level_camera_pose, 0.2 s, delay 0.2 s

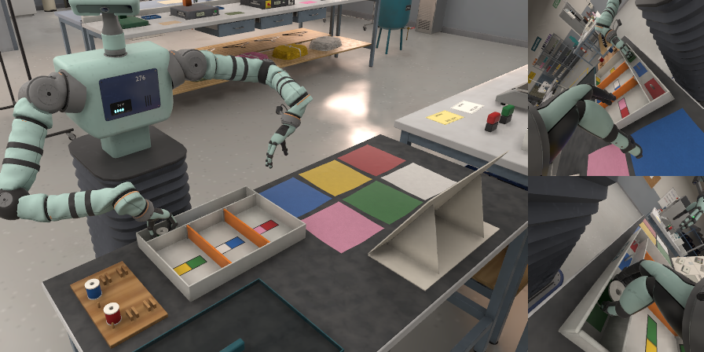R -311 826 1085, 0 100 0, 76 0 64, 29, tips 13 19 104, 18 60 105, 4 60 105. L 42 680 1301, 0 100 0, 60 0 80, 81, tips 13 10 103, 18 -89 104, 3 -90 105. Base. Camera 856, 0 50 87, 100 0 0
R422707521500600500576500564029t500500500i500500500m500500500 L511670575500600500560500580081t500500500i500500500m500500500 B500500500

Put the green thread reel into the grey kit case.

R422707521500600500576500564038t500494500i500506500m500506500
